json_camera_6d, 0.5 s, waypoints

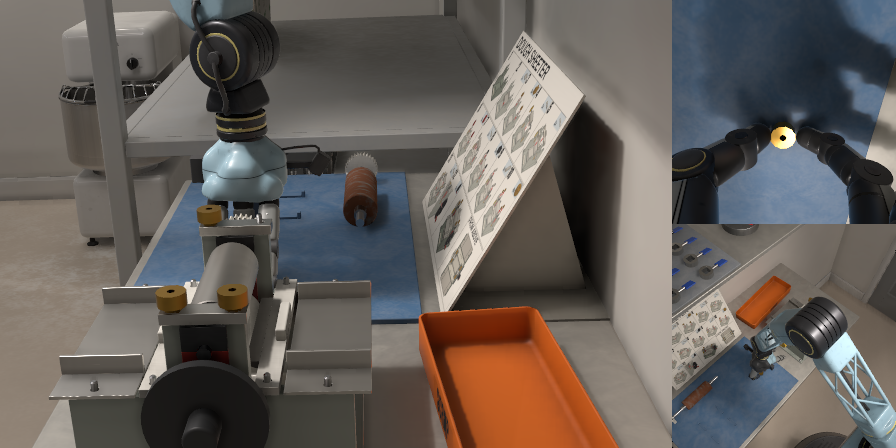R -103 59 1213, 4 93 36, -3 36 -93, 24, tips 0 -25 175, 30 125 157, 0 23 178, -30 125 157. Camera 503, -4 -94 -35
{"arm": {"position": [-0.103, 0.059, 1.213], "rotation": [0.998, -0.030, -0.047, -0.033, 0.357, -0.934], "gripper": 0.024, "thumb": [0.000, -0.025, 0.175], "index": [0.030, 0.125, 0.157], "middle": [0.000, 0.023, 0.178], "ring": [-0.030, 0.125, 0.157]}}

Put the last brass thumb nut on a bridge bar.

{"arm": {"position": [-0.103, 0.059, 1.213], "rotation": [0.998, -0.031, -0.052, -0.038, 0.358, -0.933], "gripper": 0.004, "thumb": [0.000, -0.011, 0.171], "index": [0.030, 0.119, 0.162], "middle": [0.000, 0.002, 0.171], "ring": [-0.030, 0.120, 0.162]}}
